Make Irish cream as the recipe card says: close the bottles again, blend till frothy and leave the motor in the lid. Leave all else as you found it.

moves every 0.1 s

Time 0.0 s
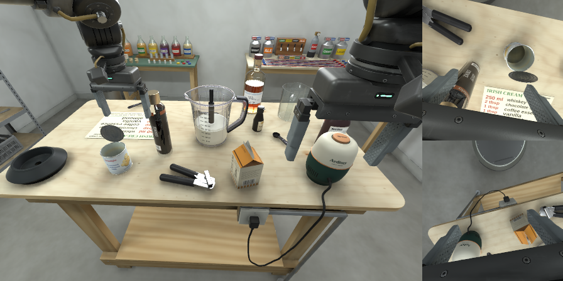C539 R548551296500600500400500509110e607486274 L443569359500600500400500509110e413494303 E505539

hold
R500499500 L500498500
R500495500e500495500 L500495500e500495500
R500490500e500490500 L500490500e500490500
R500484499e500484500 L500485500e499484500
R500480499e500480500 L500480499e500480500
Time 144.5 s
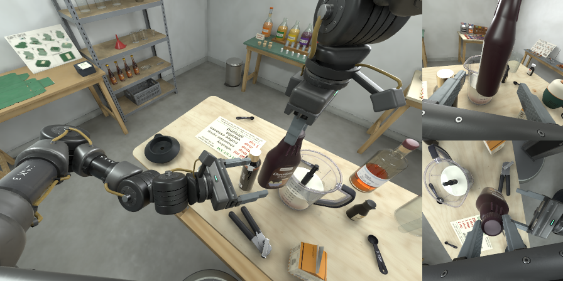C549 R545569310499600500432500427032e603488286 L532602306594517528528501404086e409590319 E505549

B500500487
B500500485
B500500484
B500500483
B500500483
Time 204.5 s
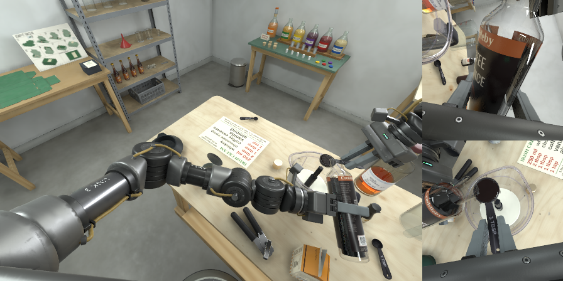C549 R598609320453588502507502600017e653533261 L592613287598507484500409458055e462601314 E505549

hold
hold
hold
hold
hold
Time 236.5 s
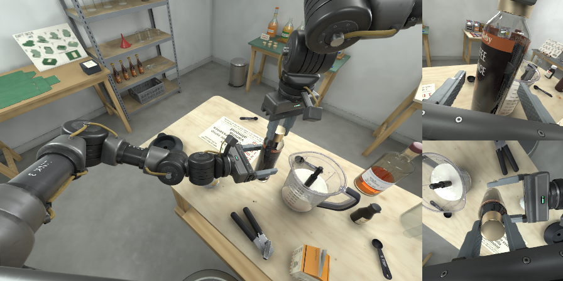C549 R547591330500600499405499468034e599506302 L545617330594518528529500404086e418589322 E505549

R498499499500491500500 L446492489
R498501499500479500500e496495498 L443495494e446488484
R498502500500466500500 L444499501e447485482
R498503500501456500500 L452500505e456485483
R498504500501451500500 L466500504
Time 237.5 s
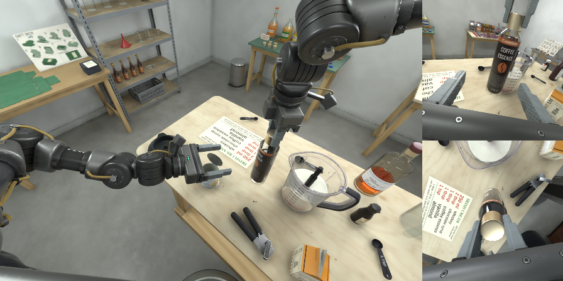C549 R545595331500600499510499401034e595503302 L513615329594518528528500404086e388581312 E505549

R497503500501448500500
R497503501501448500500
R497503501500448501500e495495498
R498503501500448501500
R498503500500449501500
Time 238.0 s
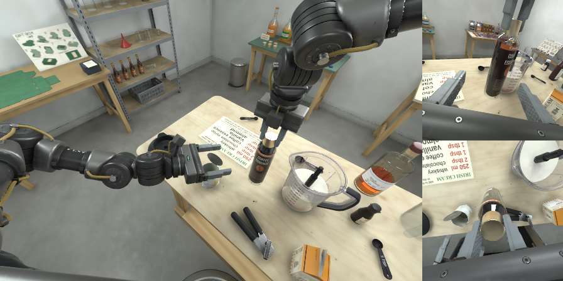C549 R544598331499600500585500448034e593501302 L513615329594518528528500404086e388581312 E505549

R498504500501448500500
R497505500501447500500e492495500
R497505501500448500500e491495500
R496505502500448501500e491496500
R496507502500448501500
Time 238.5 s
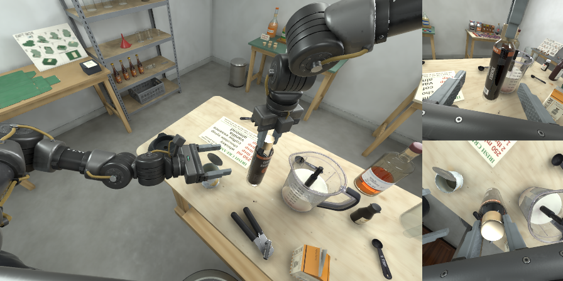C549 R542602332499600499593501536034e589500302 L513615329594518528528500404086e388581312 E505549

R495508502500448501500e496507506
R495511501500450500500e495510508
R495515501500456500500
R497520501501468500500
R498524500500484500500e501521511
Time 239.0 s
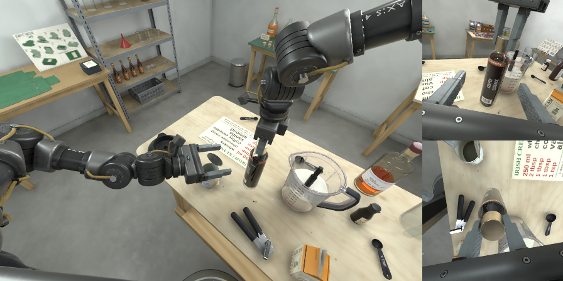C549 R540609333499600499540501592034e585505306 L513615329594518528528500404086e388581312 E505549

R499523499500495500500e505525512
R500518499e504519509
R500511499e501510505
R500506499e500504502
R500502498500500500524e500501500
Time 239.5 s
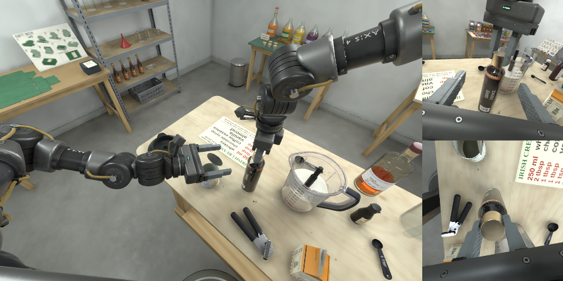C549 R540618333499600499536501593034e586513310 L513615329594518528528500404086e388581312 E505549

R500500499
hold
hold
hold
hold
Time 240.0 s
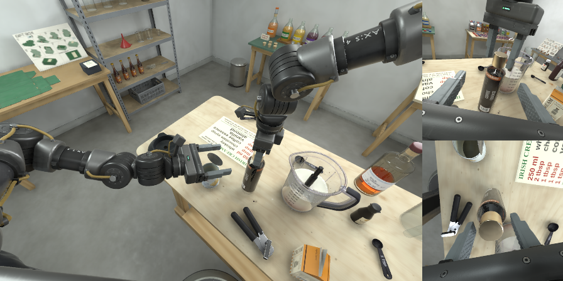C549 R540618333499600499536501593058e586513310 L513615329594518528528500404086e388581312 E505549

hold
hold
R500492500
R500483500
R500468500500501500500
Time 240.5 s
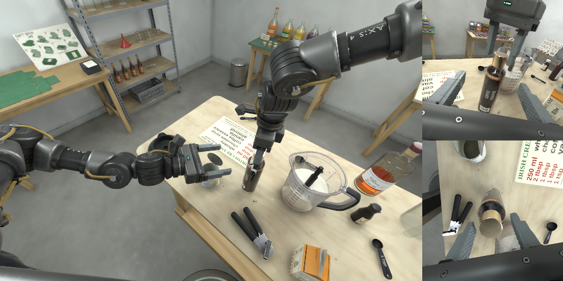C549 R540615333499600499536501593058e587511309 L513615329594518528528500404086e388581312 E505549

R503456498501503501500
R513449490503509501500
R527453481504515501500e536467467
R540467472504519501500e545475465
R548482466502519501500e551486465
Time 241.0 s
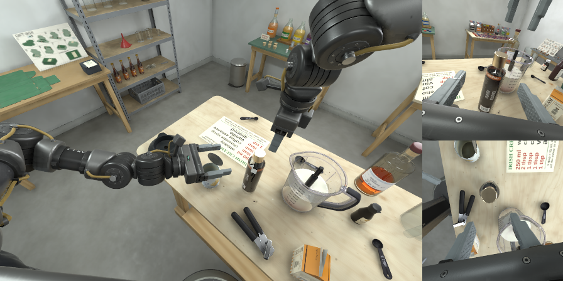C548 R549594327498600504553497585058e601497296 L513615329594518528528500404086e389581312 E505549

R553495464501517500500e552496466
R554503465499516500500e550503467
R554511466498514500500e552514470
R553516468498512499500e553526473
R554521472498510499500
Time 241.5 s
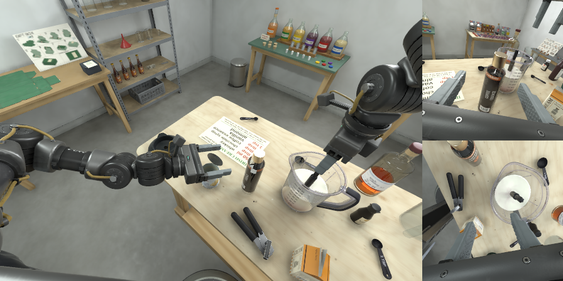C548 R576596309499600505573498568058e627501279 L513615329594518528528500404086e388581312 E505549

R556524477498509499500
R557528482497507499500
R556530486498506499500e537533468
R556531491498505499500e532534468
R555532496499504500500
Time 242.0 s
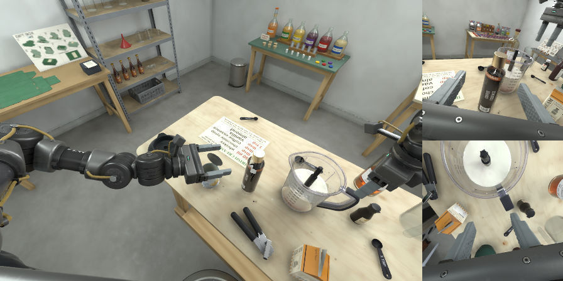C548 R604610300499600502581500558058e648518263 L513615329594518528528500404086e388581312 E505549

R554534500499503500500e524540473
R553535503499502499500e518536480
R549537506499501499500e513533486
R543538507499501499500e508530493
R528533506500501499500e505524497
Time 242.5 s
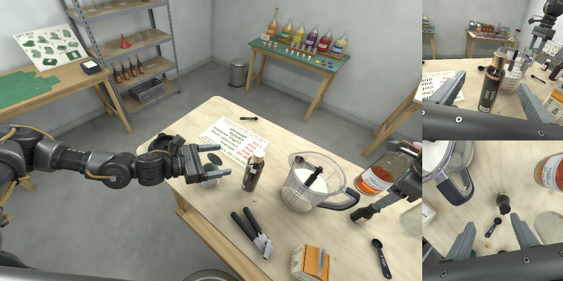C548 R629628301499600499583502555058e657537253 L513615329594518528528500404086e388581312 E505549

R514523505e502518501
R504512503
hold
hold
hold
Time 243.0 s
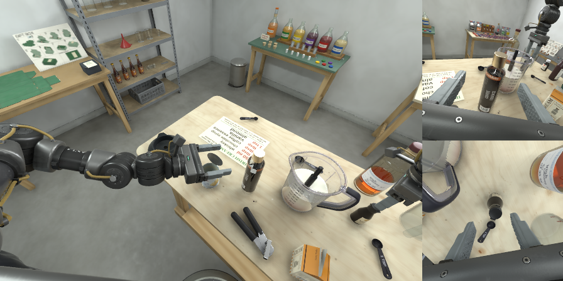C548 R633634302500600499584501555058e658541253 L513615329594518528528500404086e388581312 E505549

hold
hold
hold
R500500501
R500499502
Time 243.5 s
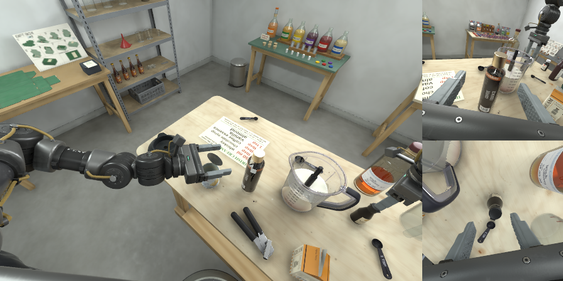C548 R633634303500600500584500555058e657541253 L513615329594518528528500404086e388581312 E505549

hold
R500500500
hold
hold
R501505499500505500500
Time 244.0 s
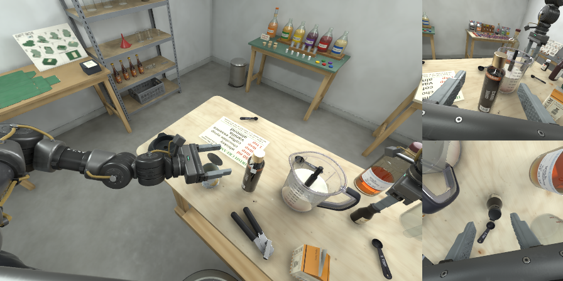C548 R633634303500600500584500555058e657541253 L513615329594518528528500404086e388581312 E505549

R502512498500510500500
R503522498500513500500e501513501
R503528498500514500500e501516502
R503527498500510500500e501518501
R501521499e500515502
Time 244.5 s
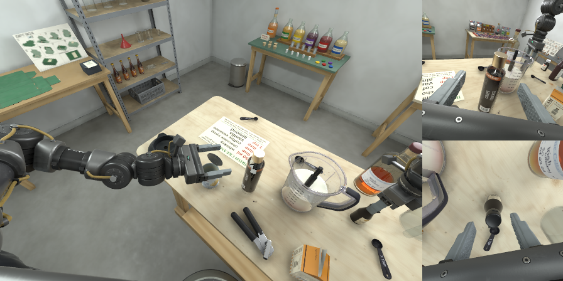C548 R635645302500600499593501538058e658547254 L513615329594518528528500404086e388581312 E505549

R500515500e500512501
R499508500e500505501
R499504500
R500500500
hold
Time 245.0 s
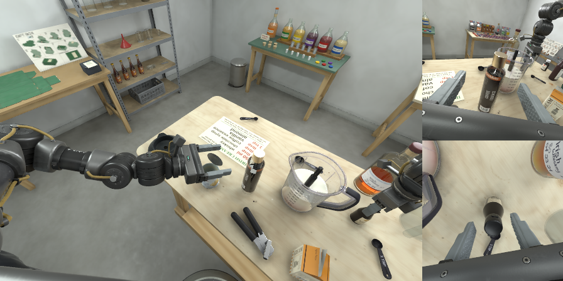C548 R635650302500600500593501537058e658551254 L513615329594518528528500404086e388581312 E505549

R500500499500500500492
R500500500
hold
R500500500500500500492
hold
